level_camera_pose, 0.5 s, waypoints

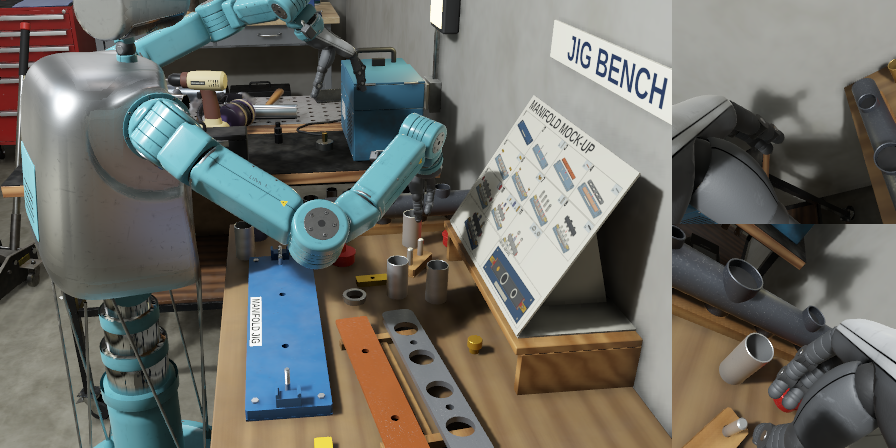R 168 593 1317, -1 100 0, 31 1 95, 24, tips 15 27 124, 21 65 125, 4 67 125. L 2 391 1524, 0 100 0, -87 0 -49, 96, tips 15 12 123, 21 -106 124, 4 -106 125. Base. Camera 713, 0 43 90, 100 1 0
R542648579499600500531501595024t500500500i500500500m500500500 L501598631500600500413500451096t500500500i500500500m500500500 B500500500

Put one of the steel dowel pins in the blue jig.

R543658581500600500525500597026t500499500i500501500
